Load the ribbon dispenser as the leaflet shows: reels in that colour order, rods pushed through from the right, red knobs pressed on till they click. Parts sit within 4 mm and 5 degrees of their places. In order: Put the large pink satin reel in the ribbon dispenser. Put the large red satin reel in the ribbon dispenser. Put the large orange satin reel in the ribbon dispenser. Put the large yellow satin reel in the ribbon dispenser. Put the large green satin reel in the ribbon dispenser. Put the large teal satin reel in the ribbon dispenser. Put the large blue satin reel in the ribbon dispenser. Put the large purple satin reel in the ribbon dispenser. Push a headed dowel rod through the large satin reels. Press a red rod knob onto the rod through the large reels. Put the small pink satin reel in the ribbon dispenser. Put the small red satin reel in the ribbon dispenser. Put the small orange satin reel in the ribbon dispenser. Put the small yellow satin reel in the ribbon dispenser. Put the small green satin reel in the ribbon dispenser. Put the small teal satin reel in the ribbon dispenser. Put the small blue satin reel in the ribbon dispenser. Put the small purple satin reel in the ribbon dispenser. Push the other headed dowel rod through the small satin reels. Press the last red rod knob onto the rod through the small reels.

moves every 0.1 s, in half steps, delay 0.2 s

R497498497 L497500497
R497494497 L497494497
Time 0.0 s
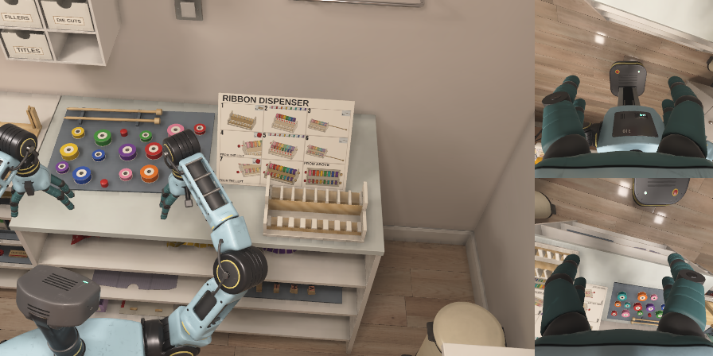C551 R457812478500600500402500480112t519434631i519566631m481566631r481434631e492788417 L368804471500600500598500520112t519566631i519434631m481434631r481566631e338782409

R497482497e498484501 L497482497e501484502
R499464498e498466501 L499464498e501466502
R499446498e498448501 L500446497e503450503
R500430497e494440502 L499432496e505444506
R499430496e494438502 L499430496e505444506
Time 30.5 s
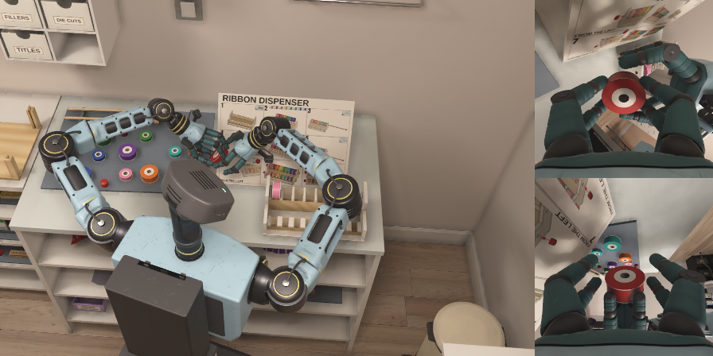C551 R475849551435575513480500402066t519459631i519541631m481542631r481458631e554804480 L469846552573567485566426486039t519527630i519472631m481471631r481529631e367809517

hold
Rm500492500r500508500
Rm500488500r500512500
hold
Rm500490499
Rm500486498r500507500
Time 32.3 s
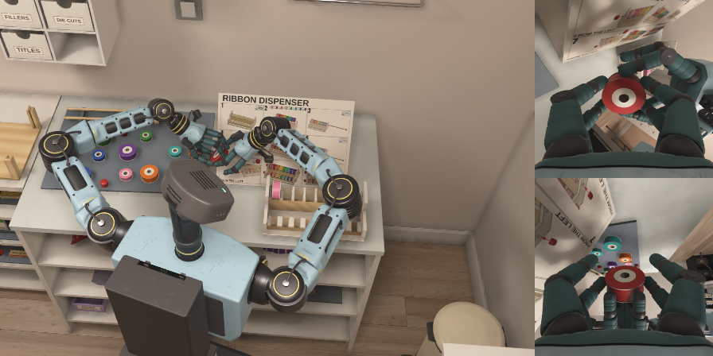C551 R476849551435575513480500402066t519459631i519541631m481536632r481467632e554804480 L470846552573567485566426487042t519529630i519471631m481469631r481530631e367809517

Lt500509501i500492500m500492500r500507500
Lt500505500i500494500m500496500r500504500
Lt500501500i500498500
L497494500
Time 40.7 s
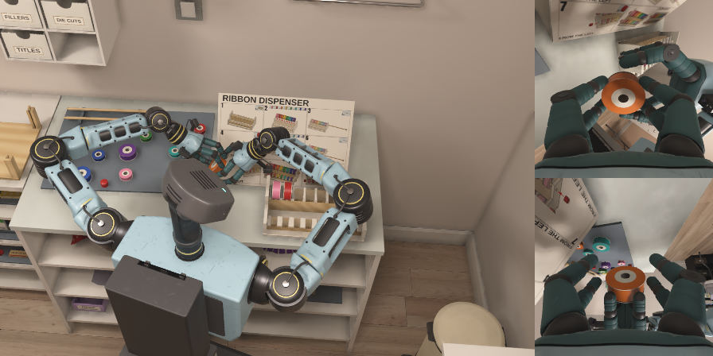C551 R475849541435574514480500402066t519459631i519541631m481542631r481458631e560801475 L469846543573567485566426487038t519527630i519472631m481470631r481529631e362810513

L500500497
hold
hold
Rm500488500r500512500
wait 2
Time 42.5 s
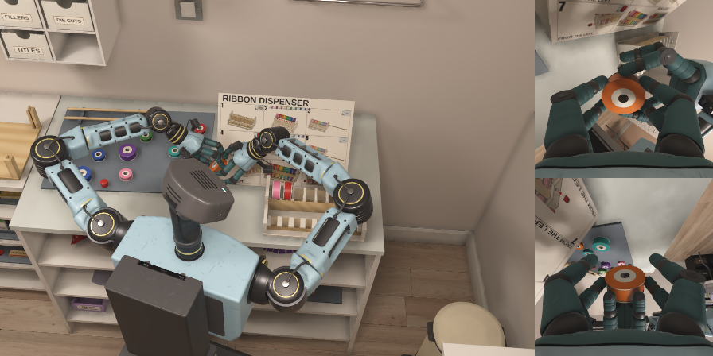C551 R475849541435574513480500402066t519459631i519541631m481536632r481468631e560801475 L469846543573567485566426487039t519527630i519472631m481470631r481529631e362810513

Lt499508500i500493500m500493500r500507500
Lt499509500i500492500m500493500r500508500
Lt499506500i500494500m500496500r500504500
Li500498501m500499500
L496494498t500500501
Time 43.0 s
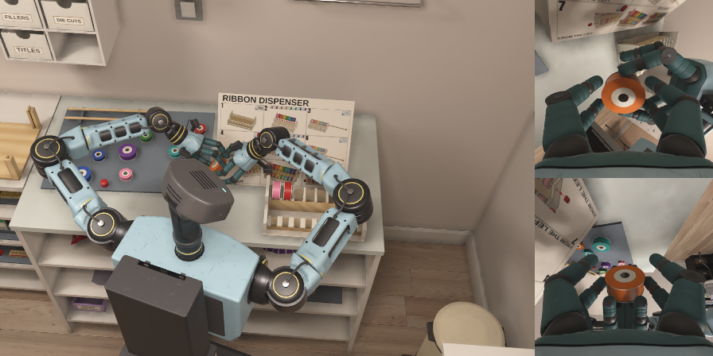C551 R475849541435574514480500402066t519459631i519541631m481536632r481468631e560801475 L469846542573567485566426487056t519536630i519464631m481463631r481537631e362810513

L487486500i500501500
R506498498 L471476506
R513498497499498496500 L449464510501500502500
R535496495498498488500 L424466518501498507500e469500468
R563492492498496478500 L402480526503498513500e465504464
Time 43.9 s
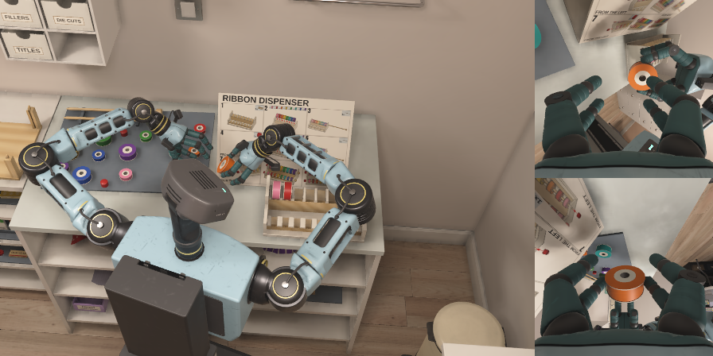C551 R483849541441580512481501402066t519459631i519541631m481536632r481468631e561799473 L454841547570570487569429487057t519537631i519463631m481462631r481537631e356810507

R648484485493490447500 L360534547504496530500
R649484484493490447500e501464479 L359534548504496533500
R647486484493492447500e499466480 L357534547504496533500
R643488482492492449500e499470483 L357534547504496533500
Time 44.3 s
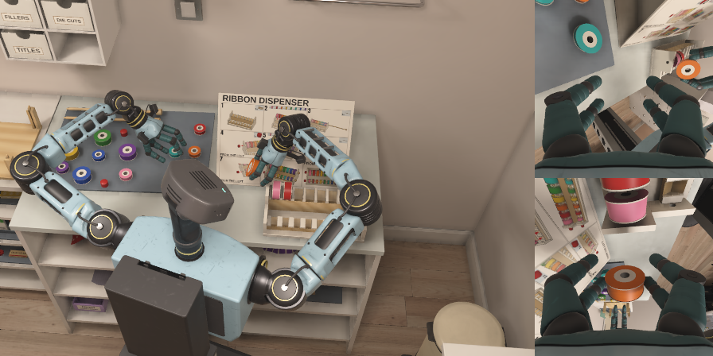C551 R502847539460591507486502401066t519459631i519541631m481536632r481468631e563794468 L435844553561578489577438487057t519537631i519463631m481463631r481537631e351813501

R627496484493492454500 L357534547504496533500
R602510486494494464500 L357534547504494533500
R571526492496496473500 L359536548504494533500
R542542494 L359536548505494532500
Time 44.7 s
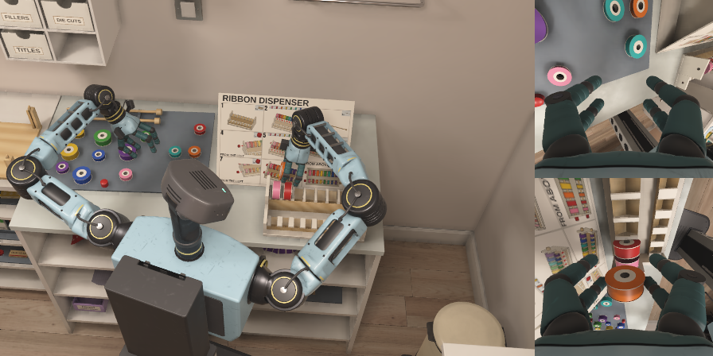C551 R525845537485599503491502400066t519459631i519541631m481536632r481468631e564789465 L413850561548587492586451488057t519537631i519463631m481463631r481537631e350814499

R520552496 L359536548505496532500
R507556496 L357534547505496532500
R503550497 L359534545504496533500
R502540496 L357534547504496533500
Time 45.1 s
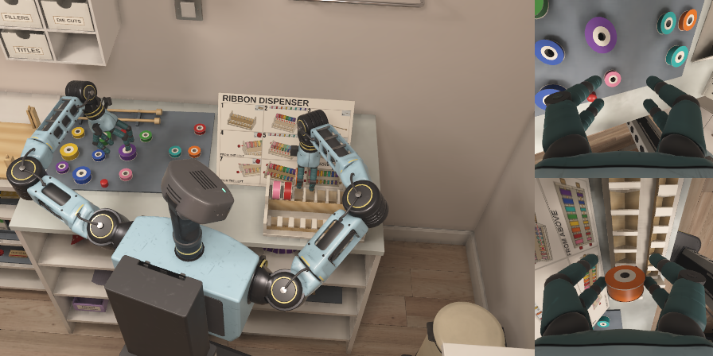C551 R536851536499600500493500400066t519459631i519541631m481536632r481468631e565790464 L388857570532594495594467490057t519537631i519463631m481463631r481537631e350815499

R500526497 L359534545504496533500e525484531
L360534547505496532500
R500506497 L369534542507496531500
L385538537506496529500
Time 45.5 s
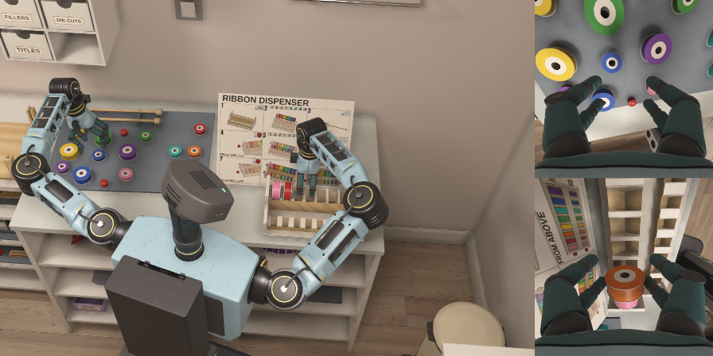C551 R536858536500600500493500400066t519459631i519541631m481536632r481468631e566792465 L365862578518598497598482491057t519537631i519463631m481463631r481537631e352814503

L412536528505496522500
L444532517503498516500
L471522508
L487514503
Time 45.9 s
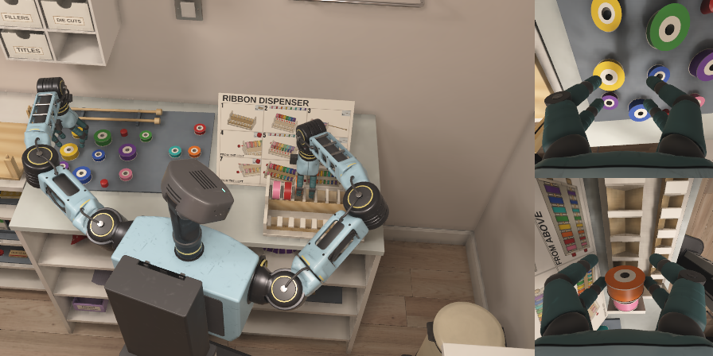C551 R536859536500600500493500400066t519459631i519541631m481536632r481468631e566793465 L347868584504600499600496493057t519537631i519463631m481463631r481537631e357813509

hold
hold
hold
hold
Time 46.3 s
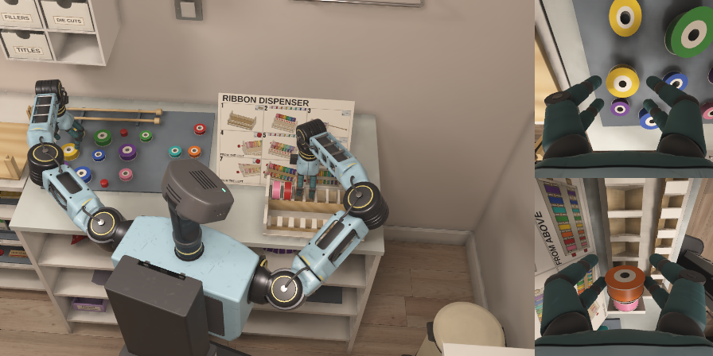C551 R536859536500600500493500400066t519459631i519541631m481536632r481468631e566793465 L343872585501600499600499494057t519537631i519463631m481463631r481537631e359814511

hold
hold
L503496497
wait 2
R502506496 L503510495
R503514495 L502524493
R505528496 L501540492
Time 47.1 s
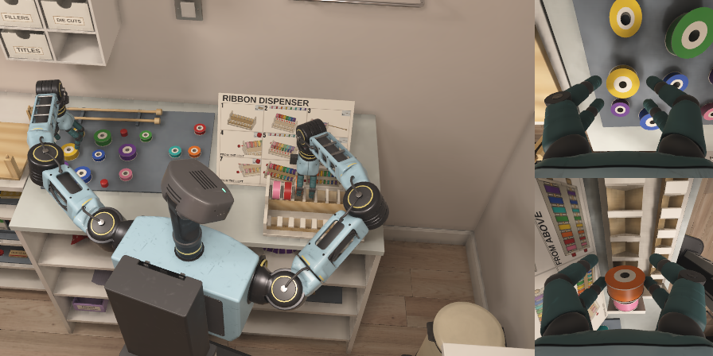C551 R536859536500600500493500400066t519459631i519541631m481536632r481468631e566793465 L343872586500600500600500494057t519537631i519463631m481463631r481537631e359814511

R505538496 L499546493
R503538497 L501544494
R502530496 L499536496
R502518496 L500522497
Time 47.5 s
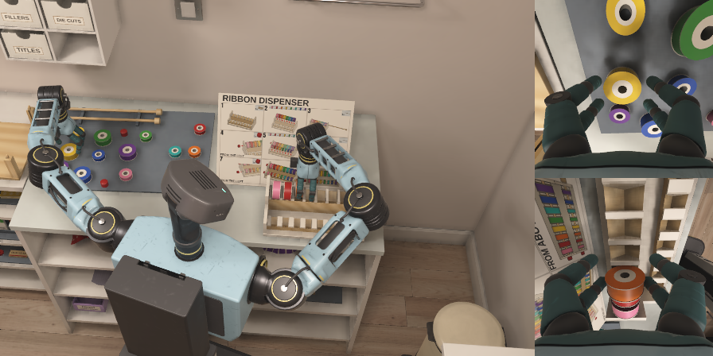C551 R537863536500600500493500400066t519459631i519541631m481536632r481468631e566794466 L343878585500600500600500494057t519537631i519463631m481463631r481537631e358815510

hold
hold
L502500496
hold
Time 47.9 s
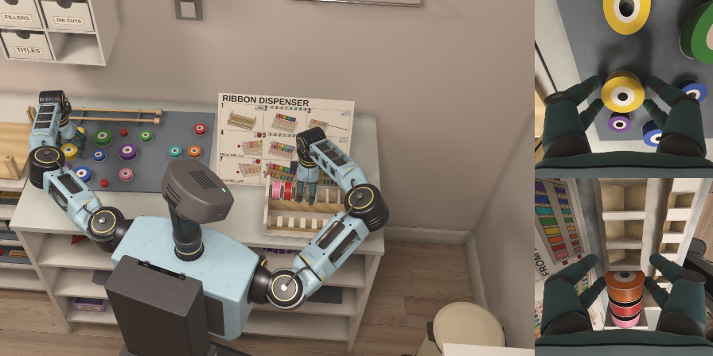C551 R537866535500600500493500400066t519459631i519541631m481536632r481468631e567796466 L343882585500600500600500494057t519537631i519463631m481463631r481537631e358817510

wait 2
Rm500505500r500491500
Rm500509500r500484500
Rm500513499r500483499
Rm500507500r500489499
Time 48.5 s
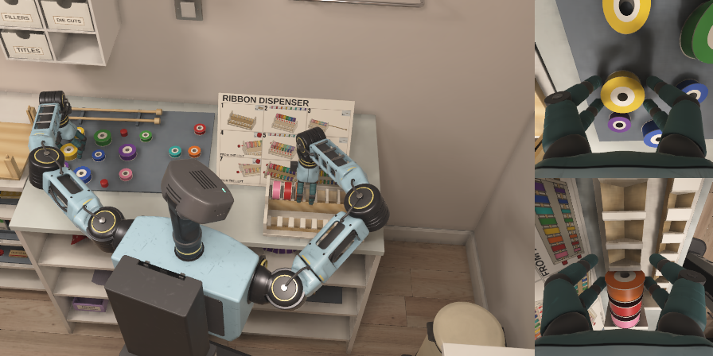C551 R537866535500600500493500400066t519459631i519541631m481536632r481467631e567796466 L343882585500600500600500494057t519537631i519463631m481463631r481537631e358817510

Rm500500499r500500499
Rm500496500r500505500
Rr500506500
hold
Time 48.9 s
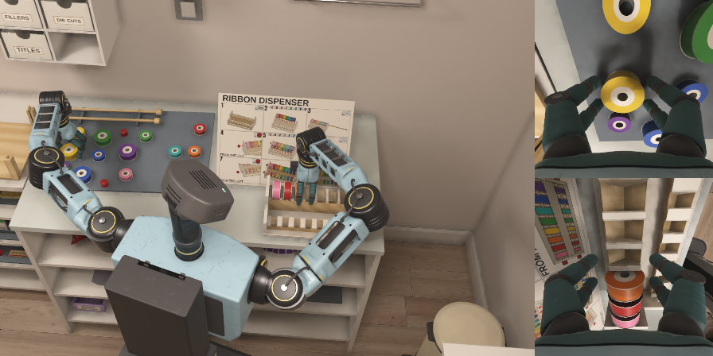C551 R537866536500600500493500400066t519459631i519541631m481546632r481452631e567796466 L343882585500600500600500494057t519537631i519463631m481463631r481537631e358817510

hold
Lt500494500i500506500m500506500r500494500
Lt500488500i500512500m500512500r500488500
Lt500488500i500512500m500512500r500488500
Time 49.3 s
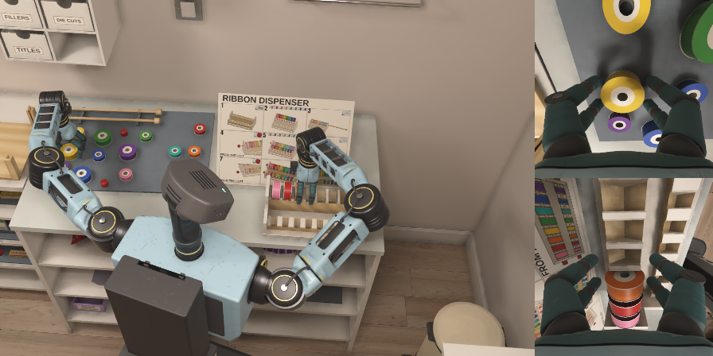C551 R537866536500600500493500400066t519459631i519541631m481542631r481458631e567796466 L343882585500600500600500494057t519537631i519463631m481463631r481537631e358817510

Lt500498499i500504499m500504499r500496499
Lt500494498i500511498m500511498r500490498
Lt500488496i500520494m500520494r500481494
R500498497 L500496497t500485496i500524493m500523493r500477493
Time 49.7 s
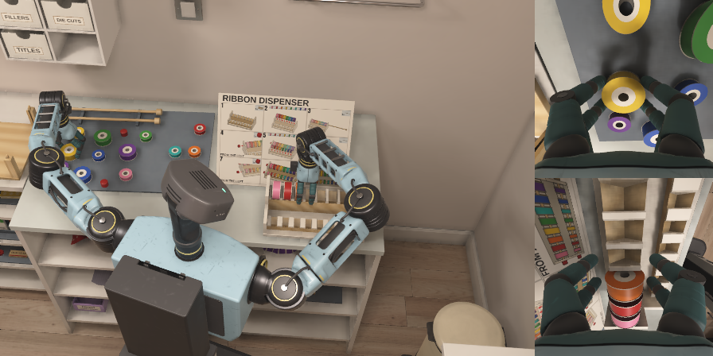C551 R537866535500600500493500400066t519459631i519541631m481542631r481458631e567796466 L343882585500600500600500494044t519530631i519470631m481469632r481530631e358817510

R500488497 L500486497
R499476498 L503472497
R486460501501500504500 L515454493500500497500
R468450505502500509500 L534440488499500493500
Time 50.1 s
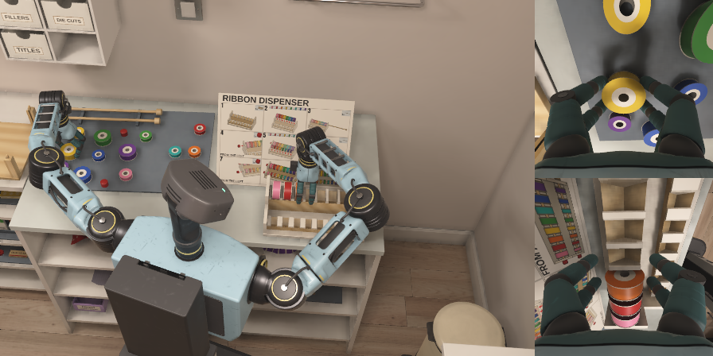C551 R537866535500600500493500400066t519459631i519541631m481542631r481458631e567795466 L343882585500600500600500494040t519528630i519471631m481471631r481529631e358817510

R439450511501502517500e480488514 L564438477499502486500
R412458515503504523500e474490521 L591442469497504477500
R388470521504506530500e470500530 L613448462496506470500
R375478524505506535500e468508534 L628454458495506465500
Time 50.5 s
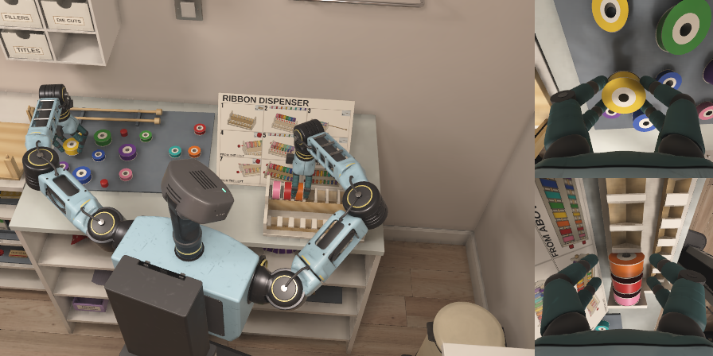C551 R531858537495600501493501400066t519459631i519541631m481542631r481458631e565794466 L349873583505600500600495493040t519528630i519472631m481471631r481529631e356815508

R368484525505506537500 L635456454495506465500
R364486526505506537500 L640456453494506464500
R364484526505506537500 L640458453494506464500
R364486526505508537500 L640458453492506462500
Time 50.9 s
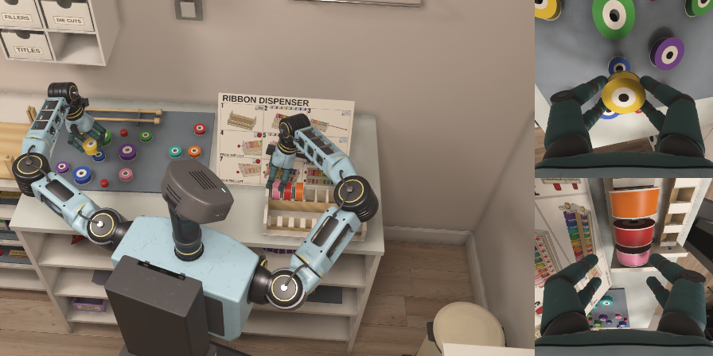C551 R511855541478597503490501401066t519459631i519541631m481542631r481458631e561794471 L368866578521598498597479490040t519528630i519472631m481471631r481529631e352815502

R364486526506508539500 L640460453492506462500
R362486524506508539500 L640460453492506462500
R362486524506508539500 L640460453492506462500
R362486524508508538500 L641460452494506461500
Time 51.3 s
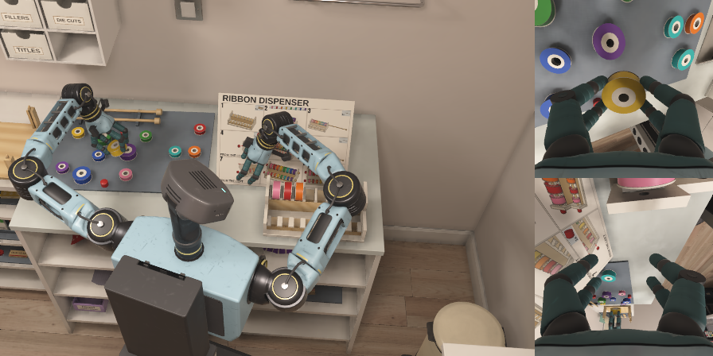C551 R489853546460591506486501401066t519459631i519541631m481542631r481458631e554797477 L390860571538592494591461488040t519528630i519472631m481471631r481529631e350816500

R368488525506506536500 L640458453495506463500e505492503
R377488523507506533500 L640460453495506463500
R401490518506506529500 L641460455494506464500
R428492513505504522500 L641462455494504464500
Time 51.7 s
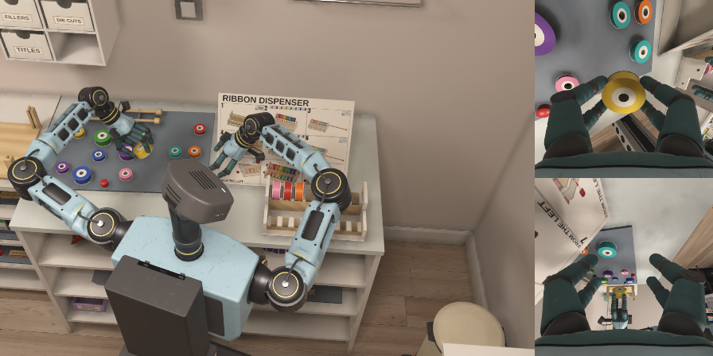C551 R470851549446583510483500402066t519459631i519541631m481542631r481458631e547801483 L409854565553584491583446487040t519528630i519472631m481471631r481529631e350816500

R457494507504504515500 L635466457493504467500
R478496502502502509500 L625472460496504473500
L609480466496502480500
L594488473
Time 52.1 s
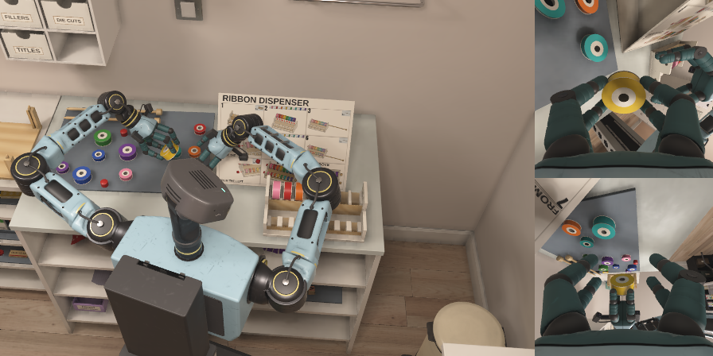C551 R456849552435575513480500402066t519459631i519541631m481542631r481458631e541805486 L433848558568572487571431486040t519528630i519472631m481471631r481529631e352814502

L572494480e523484525
L551498487e519484520
L531498490e513488513
Re496494501 L516498495e506496508
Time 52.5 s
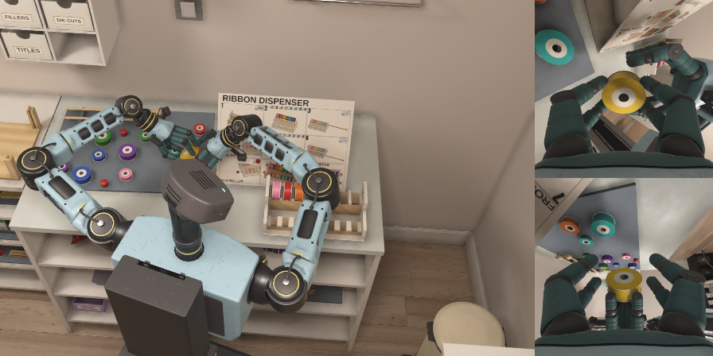C551 R456849552434574513480500402066t519459631i519541631m481542631r481458631e541805486 L447846554572568485566426486040t519528630i519472631m481471631r481529631e355813506

hold
hold
hold
hold
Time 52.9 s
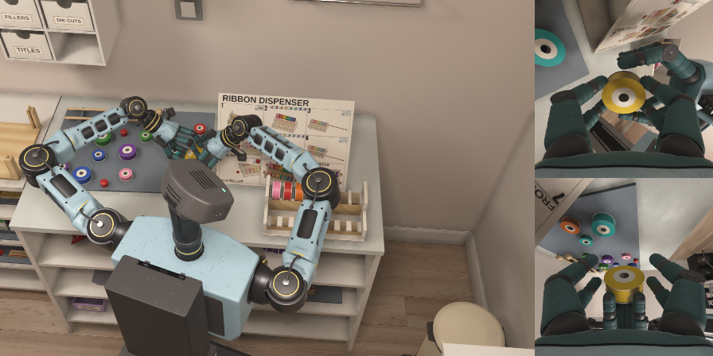C551 R455849552434574513480500402066t519459631i519541631m481542631r481458631e541804486 L450846554573567485566426486040t519528630i519472631m481471631r481529631e356812507

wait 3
R503498497
hold
hold
Rm500488499r500512500
hold
Rm500490500
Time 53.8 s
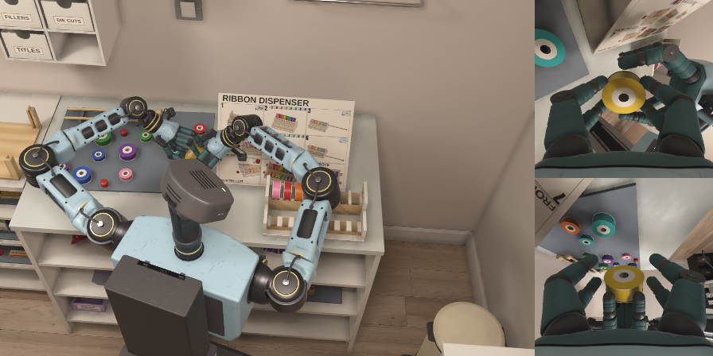C551 R456849552434574513480500402066t519459631i519541631m481542631r481458631e541804486 L450846554573567485566426487040t519528630i519472631m481471631r481529631e356812507

Rm500492500r500507500
Rm500487499r500511499
Rm500485498r500513499
Rm500484497r500515498
Rr500516498
hold
Rr500516497
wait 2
Lt500494499i501512498m501511498r501489498
Lt500499500i500499500m500501500r500499500
Lt500502500i500498500m500498500r500502500
Lt500504500i500496500m500496500r500504500
Lt500511500i500491500m500490500r500510500
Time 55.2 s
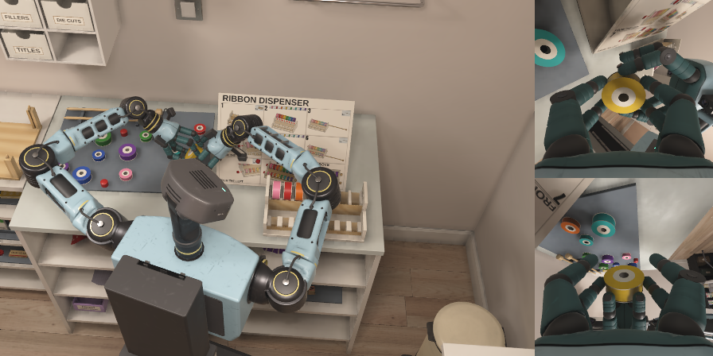C551 R456849552434574513480500402066t519459631i519541631m481534632r481466632e541804486 L450846554573567485566426487043t519529631i519470631m481470631r481530631e356812507

Lt500514500i500486500m500485499r500514500
Lt500510500i500489500m500489500r500510500
Li500494500m500495500
Li500499500
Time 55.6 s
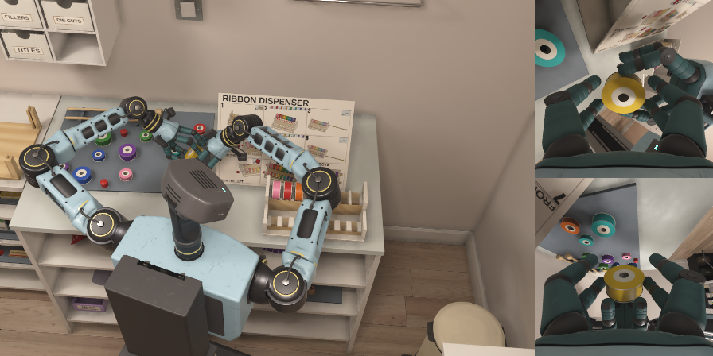C551 R456849552434574513480500402066t519459631i519541631m481534632r481466632e541804486 L450846554573567485566426487060t519539631i519462631m481462631r481538631e356812507

hold
L497494497
L489488499
R505498496 L474478503
R511498494500500497500 L456468510501500502500
R529496492499498493500 L438468519505498506500
